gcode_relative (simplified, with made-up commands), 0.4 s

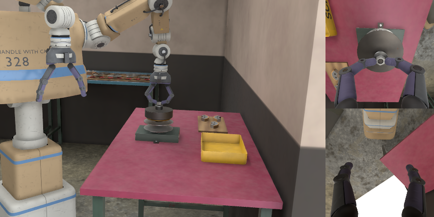R 284 7 280, 0 0 -100, 0 100 0, 126, tips 0 -74 146, 0 74 147. L 131 536 153, 0 0 -100, -66 -75 0, 17, tips 0 19 130, 0 -15 131. Base. Camera 1329 -482 513, -73 64 -23, 65 76 3

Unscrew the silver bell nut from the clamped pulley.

T1 G91 G1 X-0.3 Y0.2 Z0.1
T2 G91 G1 X0.0 Y0.0 Z0.0 A0.0 B0.0 C0.0 S29.8
T2 M100 (thumb) 0.0 3.2 0.1
T2 M100 (index) 0.0 -7.6 -0.3
